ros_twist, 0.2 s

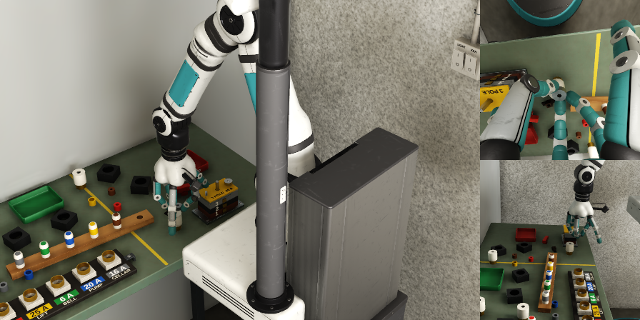R 408 22 100, 0 1 -100, 91 41 0, 17, tips 0 -16 146, 97 -32 141, 10 13 146, -10 14 146, -99 -32 141. Base. Camera -748 928 1250, 59 -57 -57, -70 -71 -1

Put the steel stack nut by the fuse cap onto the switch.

twist: {linear: {x: 0.021, y: -0.232, z: 0.061}, angular: {x: 0.00, y: 0.00, z: 0.96}}
gripper: {position: 0.002}
thumb: {thumb_x: 0.000, thumb_y: 0.010, thumb_z: -0.005}
index: {index_x: -0.007, index_y: 0.003, index_z: 0.003}
middle: {middle_x: -0.010, middle_y: -0.012, middle_z: -0.007}
ring: {ring_x: 0.005, ring_y: -0.010, ring_z: -0.006}
little: {little_x: 0.000, little_y: 0.000, little_z: 0.000}
cmd_vel: {linear: {x: 0.000, y: 0.000}, angular: {z: 0.00}}
